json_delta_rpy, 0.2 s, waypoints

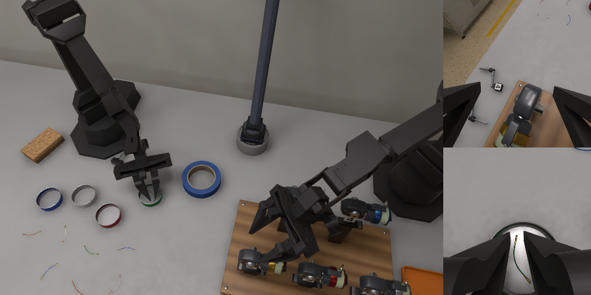R 258 -238 25, 46 28 -84, 50 -87 -2, 12. L 393 68 188, 43 -54 -72, -88 -41 -22, 66. Camera 647 46 845, -58 -13 -80, -22 98 0

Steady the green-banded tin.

{"right": {"position": {"x": 1.4, "y": 1.5, "z": -7.9}, "rotation": {"roll": -0.2, "pitch": 0.0, "yaw": 0.2}}, "left": {"position": {"x": 0.1, "y": -0.1, "z": 0.1}, "rotation": {"roll": 0.0, "pitch": -0.1, "yaw": 0.0}}}
